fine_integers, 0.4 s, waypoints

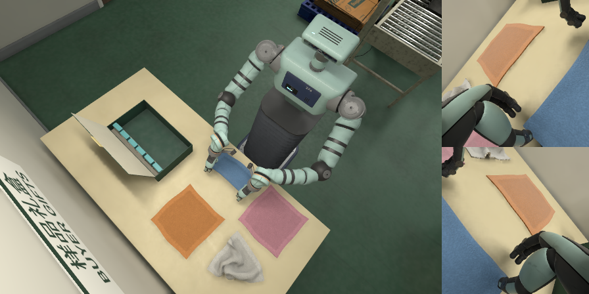R 589 -106 53, -23 -1 -97, 97 7 -23, 33, tips 12 17 104, 18 62 105, 3 62 105. L 592 101 51, -23 3 -97, -96 15 24, 32, tips 13 -17 104, 18 -62 105, 3 -62 105. Base. Camera 949 142 1257, -35 -22 -91, -65 75 7
58928,-10605,5301,-20264,-21702,2521,3304,1238,1671,10438,1762,6225,10489,313,6245,10503,59212,10062,5066,19340,-22553,-2633,3176,1257,-1737,10432,1763,-6159,10531,313,-6186,10509,0,0,0

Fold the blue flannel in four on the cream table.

58290,-9011,7775,-15144,-26693,1719,3666,1236,1437,10438,1765,6432,10490,312,6435,10505,56015,8142,7654,14108,-27283,-1805,3679,1253,-1474,10432,1762,-6396,10530,312,-6441,10509,0,4,0
